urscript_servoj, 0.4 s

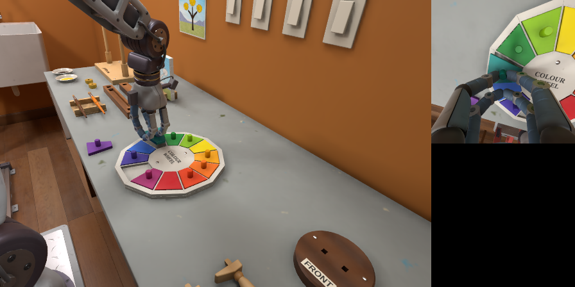R joints -30 5 121 8 51 101, 667 235 851, 0 12 -99, 25 -96 -12, 8, tips 18 -12 146, 18 12 146, -18 6 144, -18 -6 143. Torso joints 188. Camera 452 -352 1201, 51 68 -53, 82 -58 4
servoj([-0.5306, 0.0842, 2.1092, 0.1388, 0.8942, 1.7658])
rq_move(239)
set_thumb([0.018, -0.012, 0.146])
set_index([0.018, 0.012, 0.146])
set_middle([-0.018, 0.006, 0.144])
set_ring([-0.018, -0.006, 0.143])
set_torso([0.188])

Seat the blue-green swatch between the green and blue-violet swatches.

servoj([-0.5273, 0.0963, 2.1301, 0.1420, 0.8600, 1.7707])
rq_move(255)
set_thumb([0.018, 0.001, 0.140])
set_index([0.019, -0.005, 0.139])
set_middle([-0.018, -0.006, 0.138])
set_ring([-0.018, 0.006, 0.138])
